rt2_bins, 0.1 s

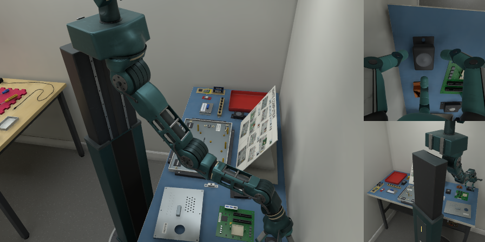R 622 107 40, -1 0 -100, -100 -5 0, 70, tips 0 -43 152, 37 22 152, -37 21 153. Base. Camera 786 -492 1043, -55 56 -62, 74 67 -5

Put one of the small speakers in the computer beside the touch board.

0 128 128 125 128 129 128 136 128 129 128 127 128 128 128 128 128 128 128 128
